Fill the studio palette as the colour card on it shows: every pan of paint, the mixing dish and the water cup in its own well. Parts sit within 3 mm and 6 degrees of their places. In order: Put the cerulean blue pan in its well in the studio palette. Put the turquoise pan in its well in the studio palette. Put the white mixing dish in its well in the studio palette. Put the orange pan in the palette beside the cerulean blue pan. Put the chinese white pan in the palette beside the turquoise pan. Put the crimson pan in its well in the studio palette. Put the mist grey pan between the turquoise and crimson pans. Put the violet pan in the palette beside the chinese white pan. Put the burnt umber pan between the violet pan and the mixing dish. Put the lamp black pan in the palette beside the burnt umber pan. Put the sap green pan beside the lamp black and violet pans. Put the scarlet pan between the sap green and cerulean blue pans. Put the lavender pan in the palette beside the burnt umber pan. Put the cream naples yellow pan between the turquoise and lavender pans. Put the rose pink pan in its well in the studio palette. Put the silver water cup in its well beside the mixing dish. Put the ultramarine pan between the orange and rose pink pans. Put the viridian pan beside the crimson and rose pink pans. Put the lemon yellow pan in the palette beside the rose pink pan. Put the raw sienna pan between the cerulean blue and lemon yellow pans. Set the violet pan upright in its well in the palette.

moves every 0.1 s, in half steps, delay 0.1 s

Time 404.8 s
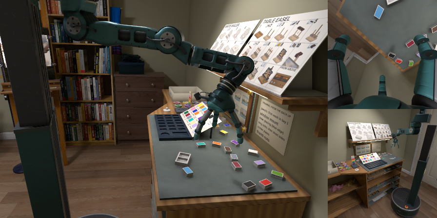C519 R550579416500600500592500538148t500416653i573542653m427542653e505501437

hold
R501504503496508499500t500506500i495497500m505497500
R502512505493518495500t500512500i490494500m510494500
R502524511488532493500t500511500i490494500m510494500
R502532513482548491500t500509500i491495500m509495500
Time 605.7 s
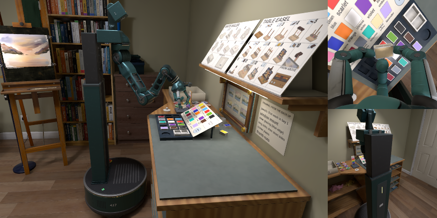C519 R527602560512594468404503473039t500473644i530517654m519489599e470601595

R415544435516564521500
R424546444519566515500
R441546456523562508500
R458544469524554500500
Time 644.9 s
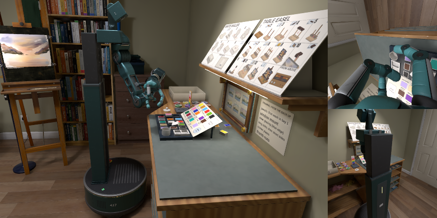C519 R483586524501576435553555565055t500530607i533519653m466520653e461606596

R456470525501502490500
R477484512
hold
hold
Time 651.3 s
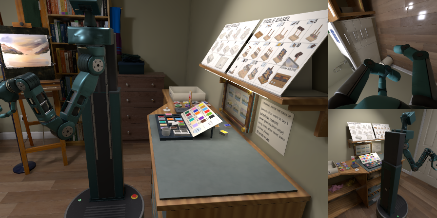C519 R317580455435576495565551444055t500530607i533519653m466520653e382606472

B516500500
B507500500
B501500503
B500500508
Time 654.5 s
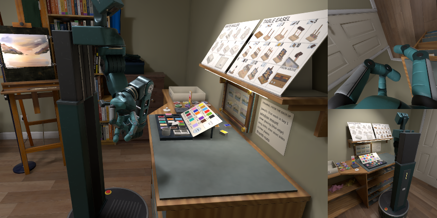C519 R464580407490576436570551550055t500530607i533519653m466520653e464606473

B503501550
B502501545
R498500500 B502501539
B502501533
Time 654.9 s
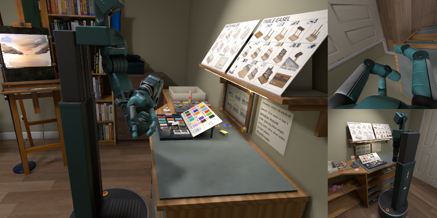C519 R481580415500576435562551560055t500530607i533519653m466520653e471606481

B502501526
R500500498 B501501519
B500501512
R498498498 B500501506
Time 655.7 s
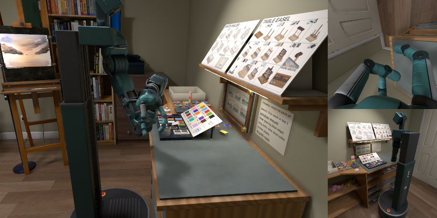C519 R488580420505576435557551564055t500530607i533519653m466520653e474606486

hold
Ri495497500m505497500 B500500500
Ri493496500m507496500
Ri493496500m507496500
Rm505497500
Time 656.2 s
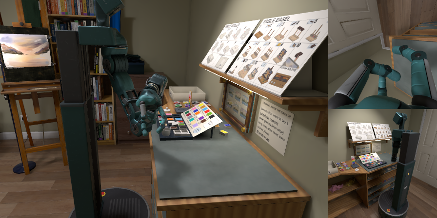C519 R488580420505576435557551564048t500530607i529517653m471517653e474606486

hold
hold
hold
hold
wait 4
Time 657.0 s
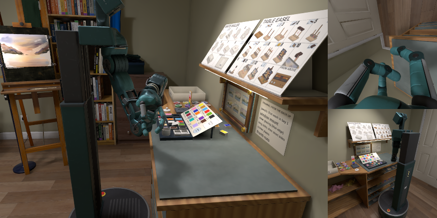C519 R488580420505576435557551564043t500530607i526515653m475515653e474606486

hold
hold
hold
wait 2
R517500517500492502500
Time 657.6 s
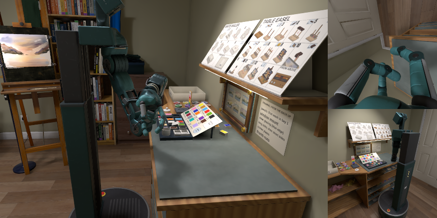C519 R488580420505576435557551564043t500530607i526515653m475515653e474606486

R535502539502482506500
R556504560503472508500
R571506577503464510500
R580506588501458512500
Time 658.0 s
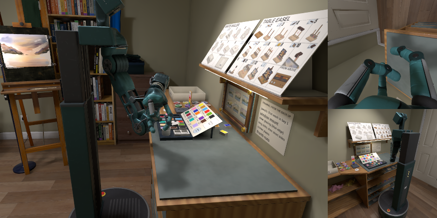C519 R498581430512577437544553573043t500530607i526515653m475515653e476606491

R584506590501454512500
R584506590499452512500
R584506590499452512500
R584508592497452512500
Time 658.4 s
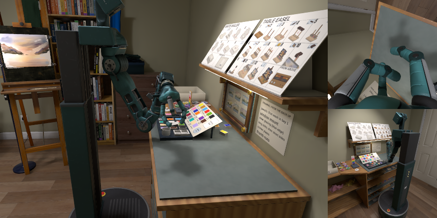C519 R516582450525579443511556582043t500530607i526515653m475515653e479608502

R584508592495452510500
R582508592495452510500
R582508592495450510500
R582508592493450510500
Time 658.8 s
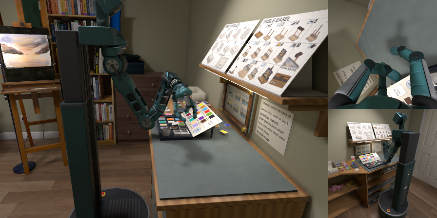C519 R534584470537579451477558578043t500530607i526515653m475515653e480608512

R582508590491452507500
R582508592492452505500
R582510592492452505500
R582512592490452503500
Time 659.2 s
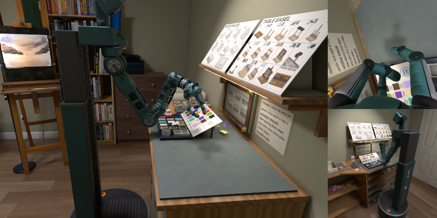C519 R553586491547579461448561560043t500530607i526515653m475515653e481607519

R582514592490452501500
R582516592492454501500
R582518592492454501500
R580522590492456499500
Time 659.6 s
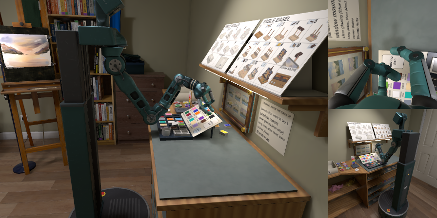C519 R571589512556578474430562534043t500530607i526515653m475515653e483606524

R578528590494458500500
R576532588498460500500
R574536586502464502500
R572546581504468504500
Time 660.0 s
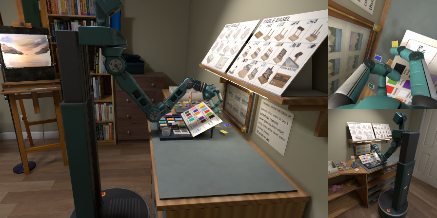C519 R587596532561578488422562508043t500530607i526515653m475515653e487603527

R569558577506472506500
R559566566507480513500
R548568552507486515500
R534556533503492514500
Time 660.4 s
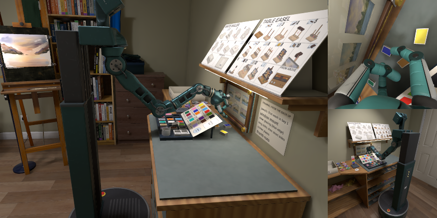C519 R601609549556583502417556496043t500530607i526515653m475515653e494597530

R521540516499496512500
R510520505
hold
hold
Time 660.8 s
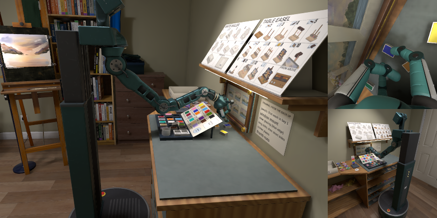C519 R604616552550587504414550493043t500530607i526515653m475515653e499592532

hold
hold
hold
R504512496500502500500
R508526495
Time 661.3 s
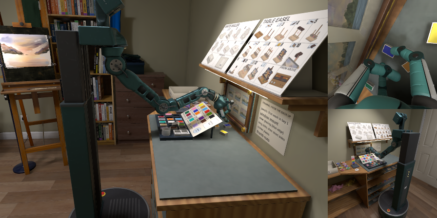C519 R604616552550586504414550494043t500530607i526515653m475515653e499592532

R510530497
R510530497
R508528499
R506524500
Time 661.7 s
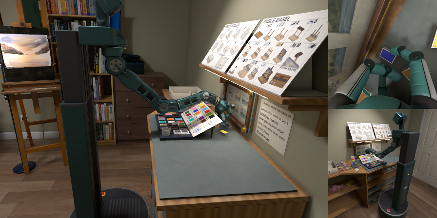C519 R607623551550587503414550494043t500530607i526515653m475515653e499591531

R504518500
R504512500
R502506498500502500500
hold
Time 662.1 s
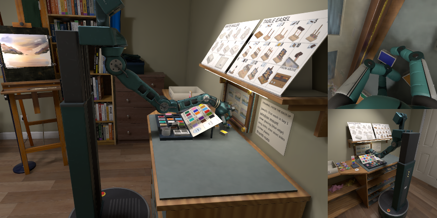C519 R608627551550587503414550494043t500530607i526515653m475515653e500591531

hold
Ri494496500m506497500
hold
Ri494496500m506497500
hold
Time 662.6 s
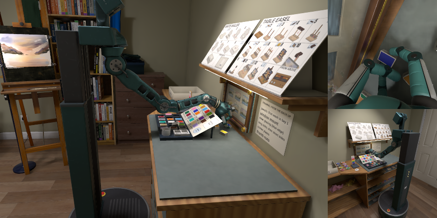C519 R607627551550587503414550495038t500530607i522513653m478513653e500591531

Ri494497499m506497499
Ri492496497m508495498
Ri491495496m509495497
Ri491495496m510494496
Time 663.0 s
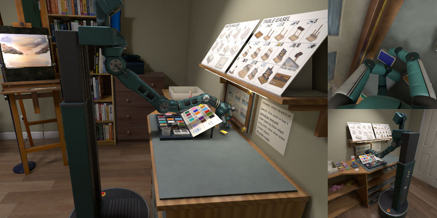C519 R607627551550587503414550495035t500530607i521512654m479512654e500591531

Ri490494496
hold
hold
R496482500
R490464501
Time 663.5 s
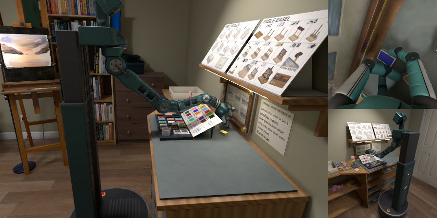C519 R607627551550587503414550495034t500530607i520512653m480512654e500591531

R484450503496500494500
R475442506493500485500
R463426511490500477500
R449412518490500473500
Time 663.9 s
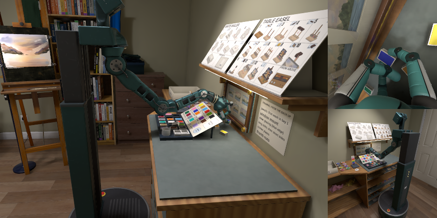C519 R604617552555584501416555494034t500530607i520512653m480512654e497594532

R432414523496500474500
R420422526500502476500
R410440528503502486500
R404458529506502494500
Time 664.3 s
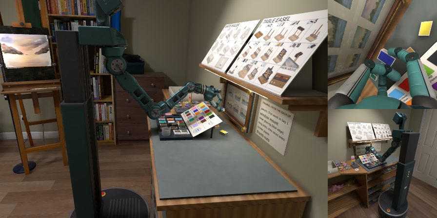C519 R591598556570572497428569491034t500530607i520512653m480512654e485602534

R394476528508504503500
R386490530509504511500
R381504532511502517500
R382516530513502521500
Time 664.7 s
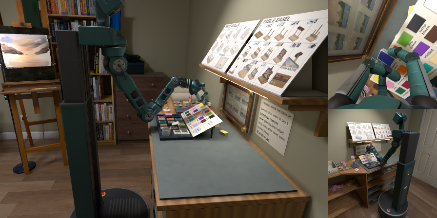C519 R568592563570572500428570497034t500530607i520512653m480512654e474608537

R384526530511504521500
R386534528509504521500
R386542528509502521500
R388550528507502519500
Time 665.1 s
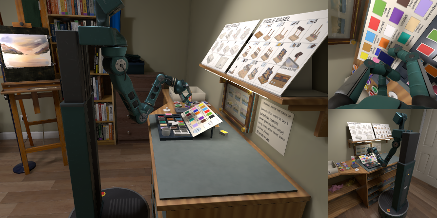C519 R542597569559580505419559504034t500530607i520512653m480512654e463612538

R396560525503502512500
R408564521500502506500
R433560515496502500500
R459550511492502493500
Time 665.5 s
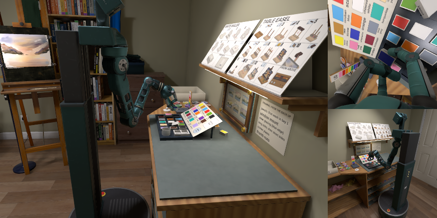C519 R520609574553585507415552507034t500530607i520512653m480512654e450616532

R482530505
R496510502
hold
hold
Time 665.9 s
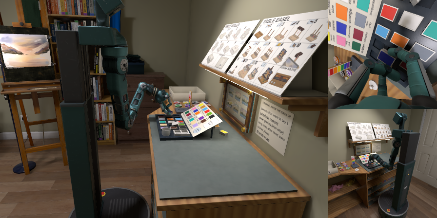C519 R514616575555583504417555506034t500530607i520512653m480512654e445618527

R500516500
R500530500500498500500
R500528498
R500518500
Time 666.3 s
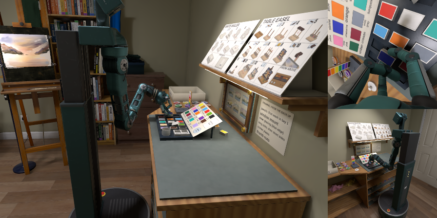C519 R514619575555583504417555505034t500530607i520512653m480512654e444618525

R500512500
R498508500
R498504500498500502500
R498502500496500504500
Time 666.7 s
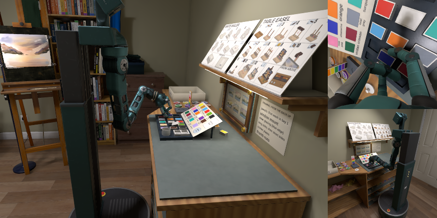C519 R514622575555583504417555505034t500530607i520512653m480512654e443618523

R502502500493500508500
R504502502493500510500
R504500502495500508500
hold
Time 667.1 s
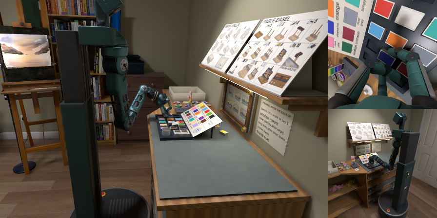C519 R514623575551586501414551503034t500530607i520512653m480512654e444618526

hold
hold
Ri503502500m497502500
Ri505503500m495503500
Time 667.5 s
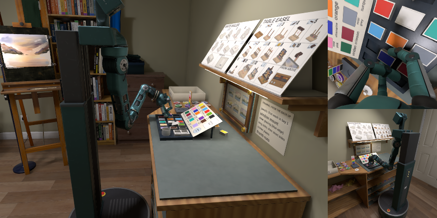C519 R514623575550587500413550502034t500530607i520512653m480512654e445618527

Ri506503500m494503500
hold
Ri502501501
Ri500500501m498501502
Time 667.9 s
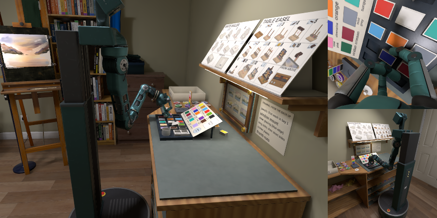C519 R514622575550587500413550502039t500530607i524514653m477513653e445618527

Ri499499502m500500502
Ri497498501m503498501
Ri495497501m504498501
Ri497498499m504498500
Ri499499499
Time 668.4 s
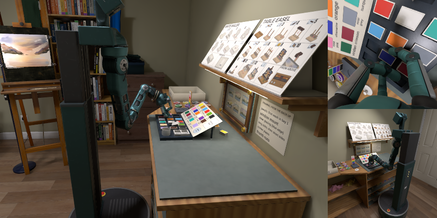C519 R514622575550587500413550502036t500530607i521512655m479512654e445618527

Ri502501499m502499498
R502498500i504502499m498501499
R502482500i504503499m495503499
R506462502500498500500i502501499m495503499
